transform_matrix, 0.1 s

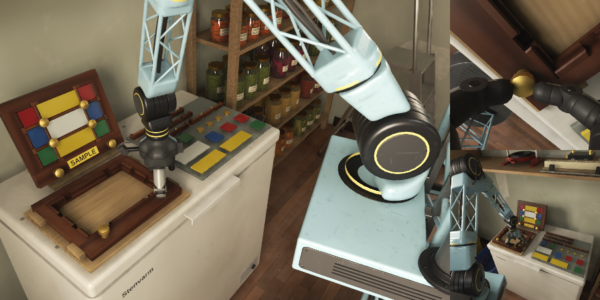R 591 -18 919, 0 0 -100, 49 -87 0, 20, tips 0 -24 158, 30 97 175, 0 19 160, -30 96 176. Base. Camera 141 690 1649, 28 -76 -58, -93 -37 4
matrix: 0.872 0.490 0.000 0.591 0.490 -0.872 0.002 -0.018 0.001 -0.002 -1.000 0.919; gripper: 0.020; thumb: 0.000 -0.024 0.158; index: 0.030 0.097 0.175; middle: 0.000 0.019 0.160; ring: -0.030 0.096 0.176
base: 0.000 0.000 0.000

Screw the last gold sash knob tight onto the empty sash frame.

matrix: 1.000 -0.003 0.001 0.590 -0.003 -1.000 0.002 -0.016 0.001 -0.002 -1.000 0.917; gripper: 0.005; thumb: 0.000 -0.016 0.154; index: 0.030 0.095 0.176; middle: 0.000 0.004 0.153; ring: -0.030 0.095 0.176
